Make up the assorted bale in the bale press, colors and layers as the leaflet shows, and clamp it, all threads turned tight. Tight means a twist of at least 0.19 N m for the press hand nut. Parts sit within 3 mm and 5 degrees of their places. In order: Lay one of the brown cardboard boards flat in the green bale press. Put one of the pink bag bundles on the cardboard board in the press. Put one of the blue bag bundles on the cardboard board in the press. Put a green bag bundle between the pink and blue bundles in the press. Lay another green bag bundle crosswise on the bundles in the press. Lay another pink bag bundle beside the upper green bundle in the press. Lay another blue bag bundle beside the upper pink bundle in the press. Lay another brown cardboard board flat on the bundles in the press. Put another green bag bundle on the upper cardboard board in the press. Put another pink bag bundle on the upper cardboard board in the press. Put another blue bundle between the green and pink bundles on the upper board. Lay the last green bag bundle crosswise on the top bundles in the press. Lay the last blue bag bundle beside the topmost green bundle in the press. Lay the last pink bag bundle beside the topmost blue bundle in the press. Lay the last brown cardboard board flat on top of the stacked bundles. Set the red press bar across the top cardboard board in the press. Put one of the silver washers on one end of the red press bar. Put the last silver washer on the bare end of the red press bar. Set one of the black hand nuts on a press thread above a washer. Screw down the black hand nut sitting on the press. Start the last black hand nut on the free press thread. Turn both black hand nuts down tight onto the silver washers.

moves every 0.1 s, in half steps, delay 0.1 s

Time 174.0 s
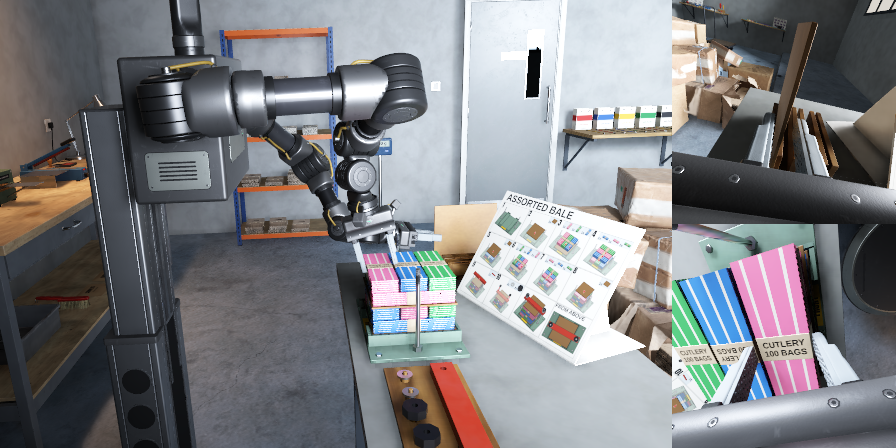C515 R527606546523597501403523495062e532507498 L580619643599514506506500400022e484566673

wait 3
R497500499
hold
R498500501
hold
hold
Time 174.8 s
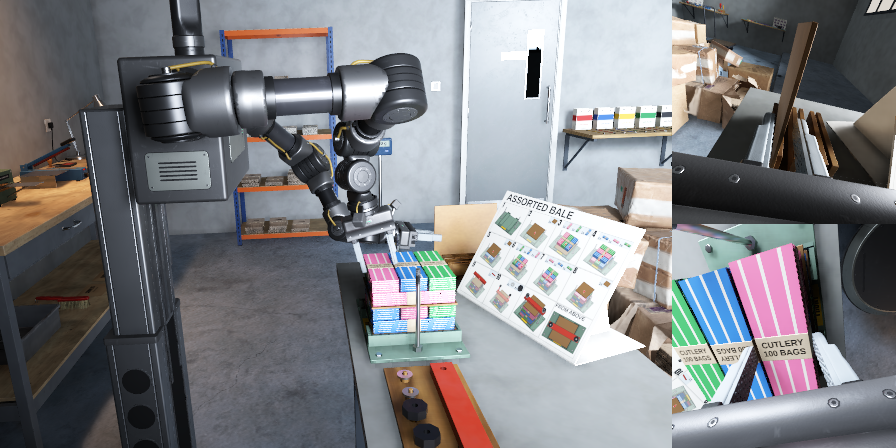C515 R527606546523597501403523495062e532507498 L580619643599514506506500400022e484566673

hold
L500498500500500500478
hold
hold
hold
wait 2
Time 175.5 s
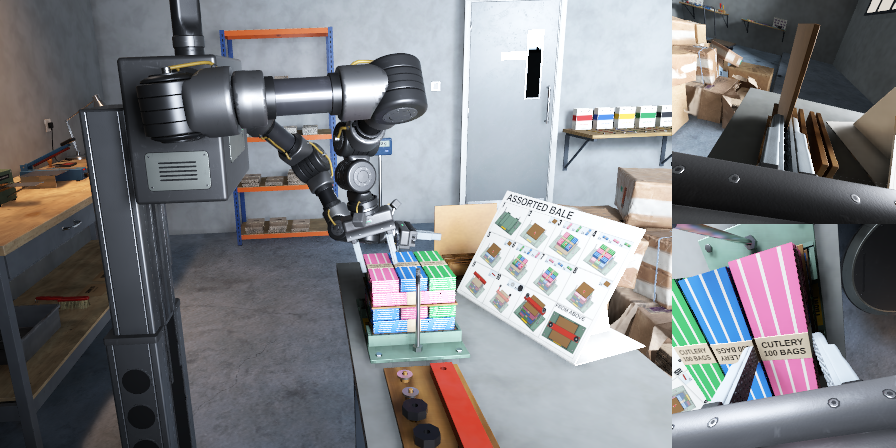C515 R527606547523597501403523495062e532507498 L580619643599514506506500400003e484566673

R497486495 L499486498
R495462489 L499462498
R501444466501500502500 L488438499
R514444428500500504500e502446414 L465430497
R528452395499502507500e499452380 L433438495
R535460382500502509500e491460364 L404454492
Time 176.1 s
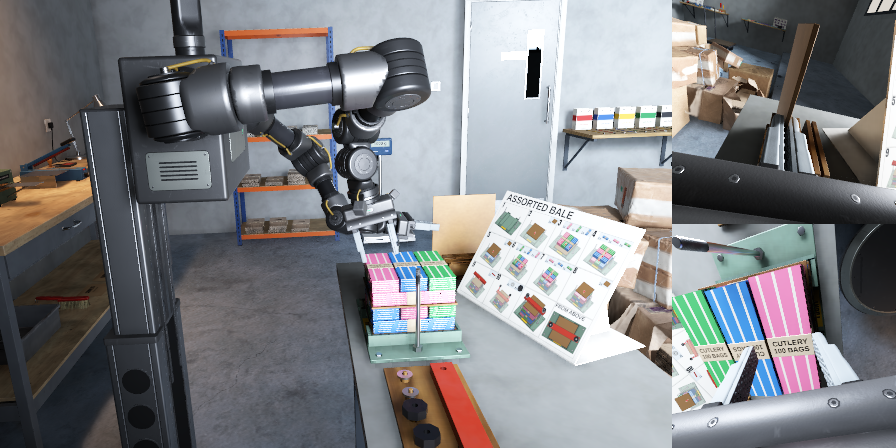C515 R528598540522598502403522495062e532500491 L577610643599514506506500400003e482560679

R538470378500500509500 L383468489499500498500e434512533
R538482378498500510500 L375476486495500498500e413532527
R537496377498500510500 L379474473479500497500e402544519
R536512379498502510500 L395466450451500495500e408552503
R537532381500502509500 L412460421425500493500e411564484
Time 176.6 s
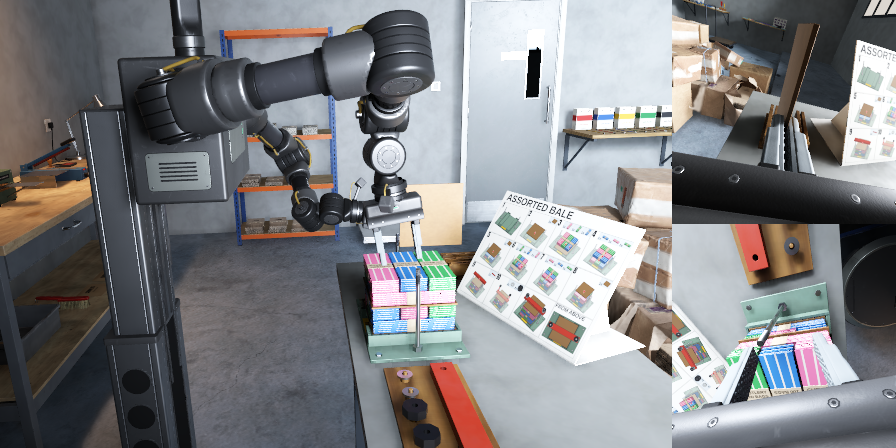C515 R537592512514599501401514495062e527494458 L551602640599515505506495400003e466563687

R535552387499500507500 L422456402407500493500e412576466
R533568392499500507500 L430456394400500492500e407584448
R532574397499500507500 L430456394398500493500e399588432
R531574400499500507500 L431454398398500493500e391588416
R532576402499500507500e475558454 L430452399398500493500e391582402
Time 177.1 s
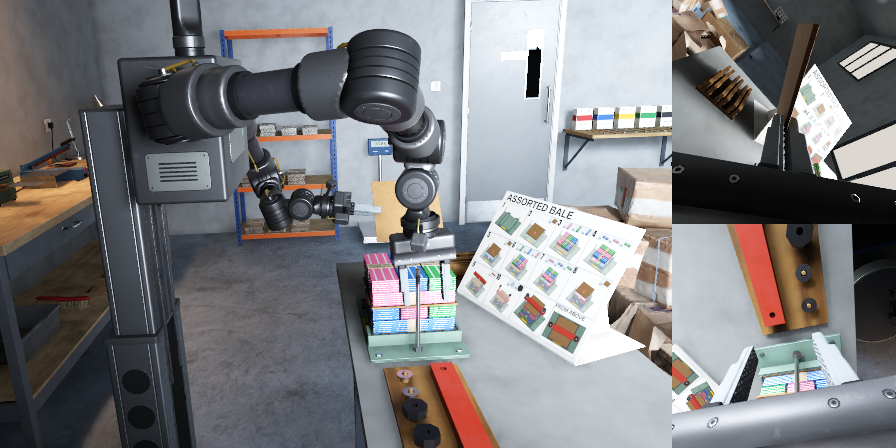C515 R545604485507600501400507496062e519502437 L532591618599511496505430429003e445580678

R531576400498502505500 L435456396404500492500
R531578400498502505500 L445466389416500493500
R527570411500500504500 L465484381439500494500
R523554430500500504500 L486502377468500498500
R516534456 L499516373488502499500e501542368
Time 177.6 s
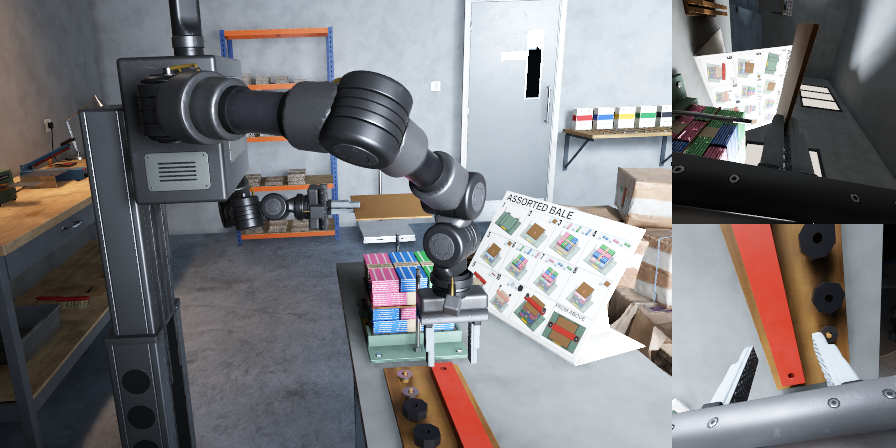C515 R552622462501600500400501496062e515515429 L518583592600501492500400494003e426598652

R508514480 L504522373497502499500e509532375
L505524375e512522380
L505524375e509514379
R498498501 L506532381e509506393
L506548390e507500407
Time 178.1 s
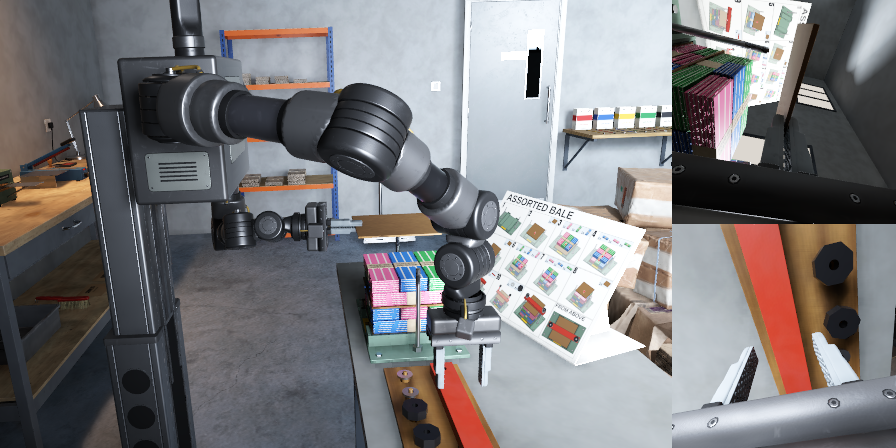C515 R554627456500600500400500496062e514518429 L519588562600500492500400500003e427605621

L503560420e505498437
L500564460e502498472
L500550491
L499526503
L499508503
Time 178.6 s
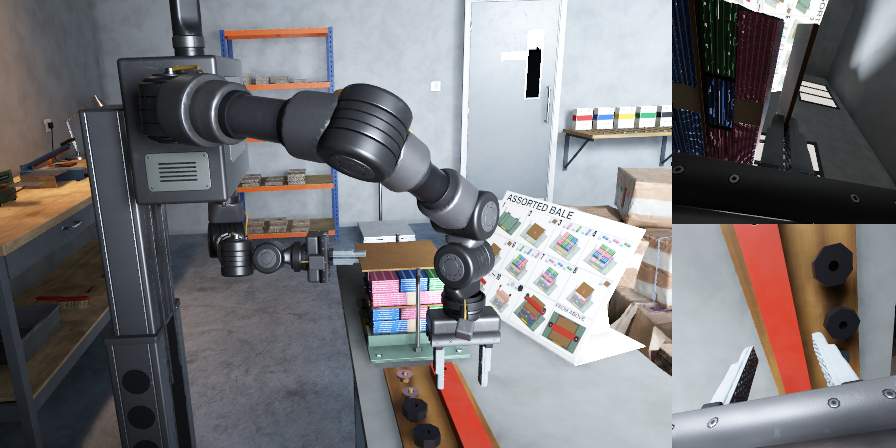C515 R554627456501600500400501496062e514518429 L519600545600500491500400500003e428605608

hold
hold
hold
hold
L500498504
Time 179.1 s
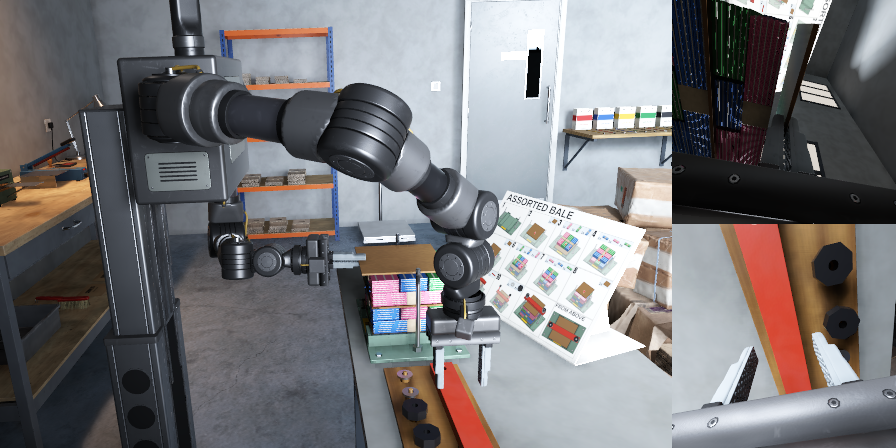C515 R554627456501600500400501496062e514518429 L519602546600500491500400500003e428605608

R501500502
R501500502 L499498503
hold
hold
R500520500500500500493 L499508498499500498500
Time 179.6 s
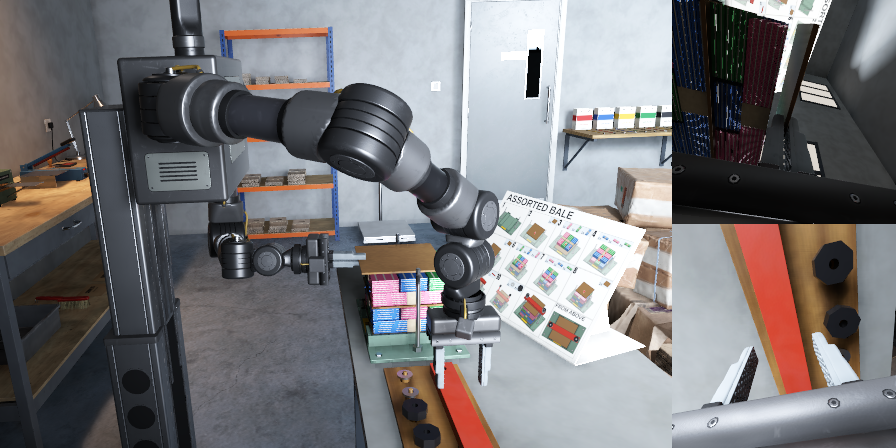C515 R554627456500600500400500496062e514518429 L519601546600500491500400500003e428605608

R500540500 L497516499
R500556500 L499520498
R501558502500498500500 L500518500
R500554500
R500546500 L498504501
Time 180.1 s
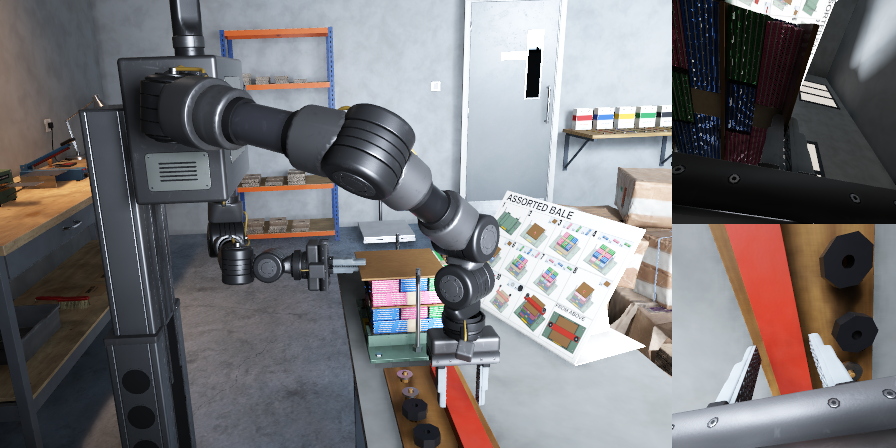C515 R554637456500600500400500496055e515524432 L519605546600500491500400500003e427605608

R498528501
R498512501
hold
L500500500
hold
L500500500500498500510
hold
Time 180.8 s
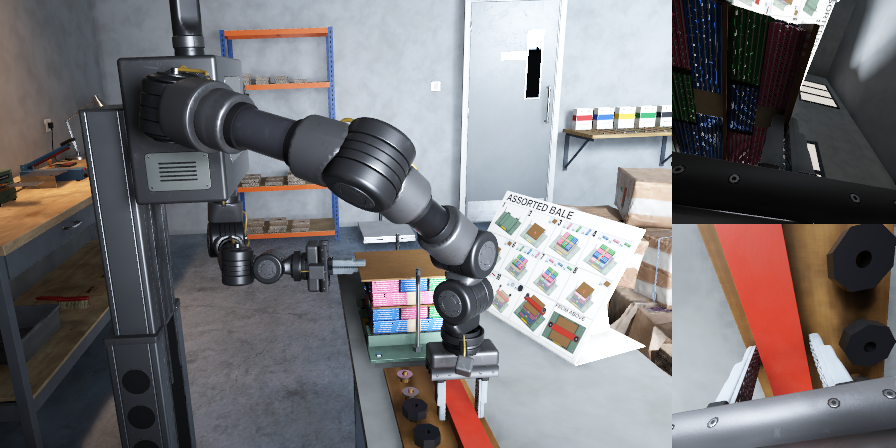C515 R554642456500600500400500495055e516529434 L519605546600500491500400500003e427605608

hold
hold
hold
hold
L491498500
L472498498
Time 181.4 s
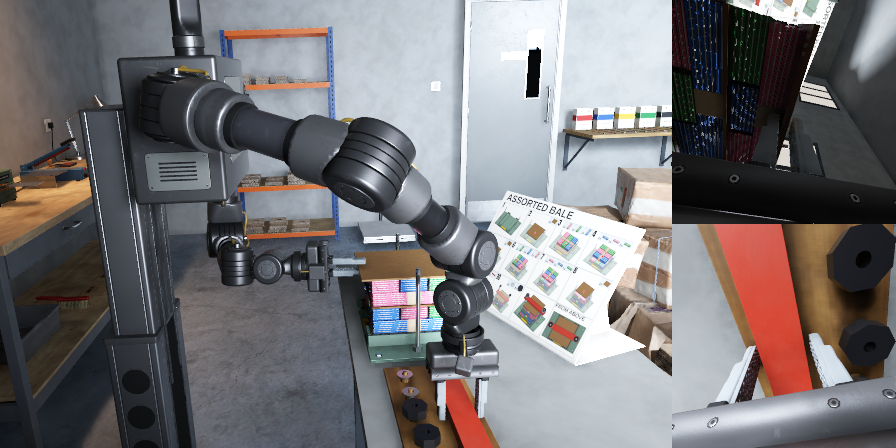C515 R554642456500600500400500495055e516529434 L519605546600500492500400500013e427605608

L461498497
L462498499
L473496500500496500500
L487490502500484500500e467492456
L498488501500478500500e462488436
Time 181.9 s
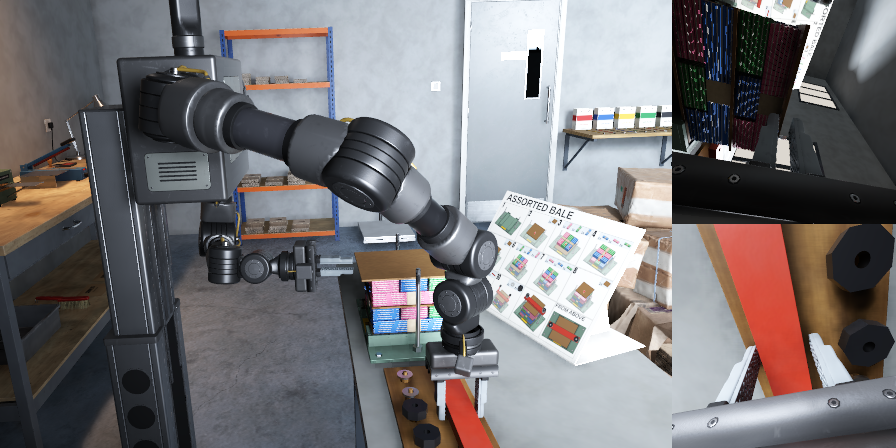C515 R554642456500600500400500495055e516529434 L512604546600500493500400500013e422605608

L503488501500480500500e467486438
L509494500500488500500e485490461
L517496503500494500500
L527500505
L533500504
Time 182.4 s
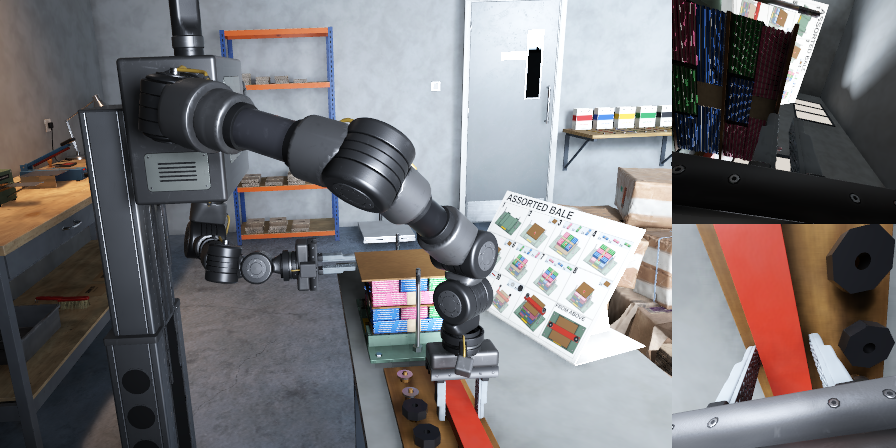C515 R554642456500600500400500495055e516529434 L514603546600500505500400500013e416602596

L530500501
L522498500
L512500501
L505500502
hold
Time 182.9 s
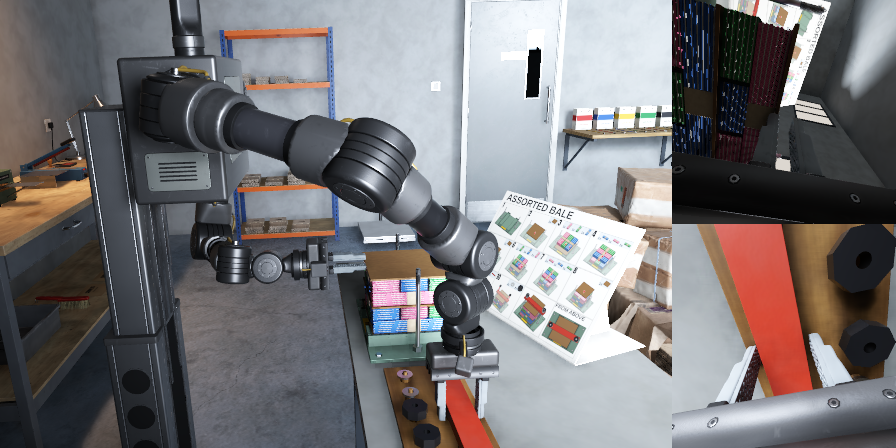C515 R554642456500600500400500495055e516529434 L519603546600500505500400500013e420603596

hold
hold
R500500500500500500460
R500500500500500500460
R500500500500500500460
hold
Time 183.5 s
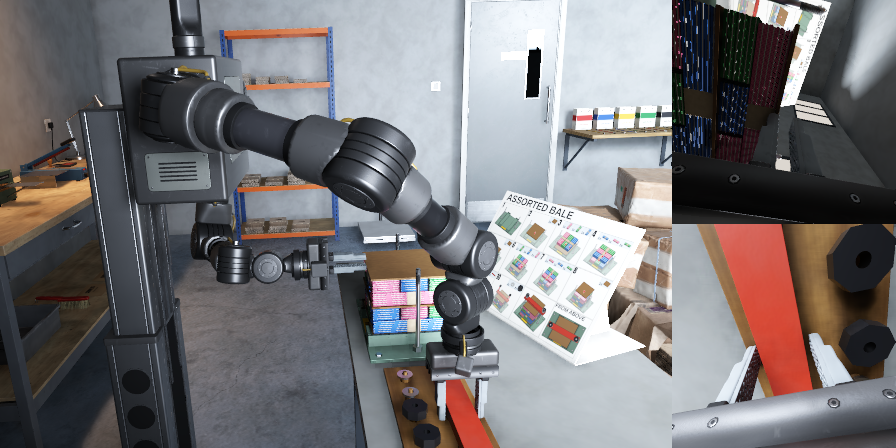C515 R554642456500600500400500495055e516529434 L519603546600500505500400500013e420603596

R500500500500500500460
R500500500500500500490
R500496500500500500490 L498498501500502500500
R500478500500500500490 L488492504501510497500
R499454503 L481484512503522492500
R500416509 L491476527505546484500
